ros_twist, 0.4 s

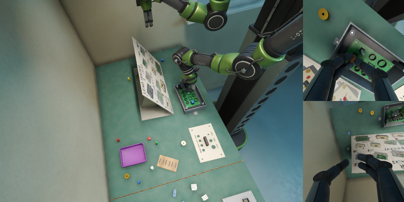R 334 -430 347, 0 0 -100, 20 98 0, 19, tips 0 -19 145, 12 18 147, -12 18 147. L 235 -124 55, 2 -5 -100, -36 93 -5, 0, tips 0 9 146, 12 -8 147, -12 -6 147. Base. Camera 592 390 926, -12 -51 -85, -92 38 -9

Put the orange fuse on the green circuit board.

right_twist: {linear: {x: 0.000, y: -0.001, z: 0.000}, angular: {x: 0.00, y: 0.00, z: 0.00}}
right_gripper: {position: 0.019}
right_thumb: {thumb_x: 0.000, thumb_y: 0.000, thumb_z: 0.000}
right_index: {index_x: 0.000, index_y: 0.000, index_z: 0.000}
right_middle: {middle_x: 0.000, middle_y: 0.000, middle_z: 0.000}
left_twist: {linear: {x: 0.000, y: 0.000, z: -0.006}, angular: {x: 0.11, y: -0.03, z: 0.07}}
left_gripper: {position: 0.001}
left_thumb: {thumb_x: 0.000, thumb_y: 0.000, thumb_z: 0.000}
left_index: {index_x: 0.000, index_y: 0.000, index_z: 0.000}
left_middle: {middle_x: 0.000, middle_y: 0.000, middle_z: 0.000}
cmd_vel: {linear: {x: 0.000, y: 0.000}, angular: {z: 0.000}}
